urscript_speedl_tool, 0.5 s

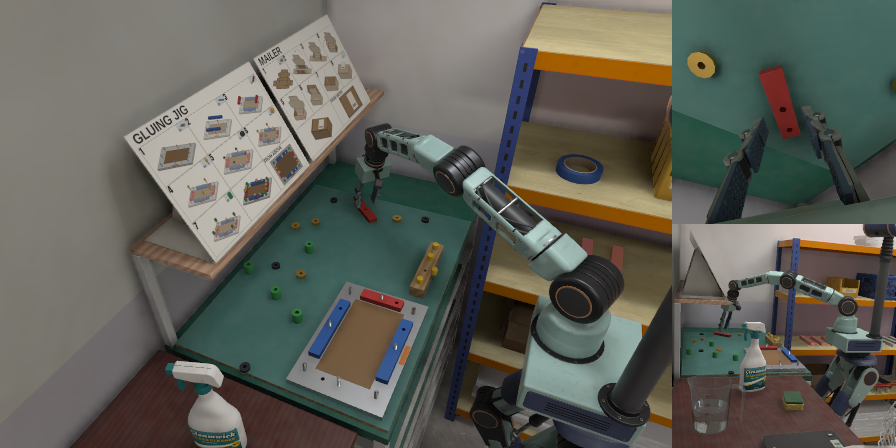R 77 937 1330, -11 96 25, -92 0 -40, 48. Base. Camera 1010, -2 62 79, 100 3 0

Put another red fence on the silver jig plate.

speedl(in_tool([0.003, 0.000, 0.031, 0.00, 0.00, 0.00]), a=5)
rq_move(167)
set_base([0.000, 0.000, 0.000])
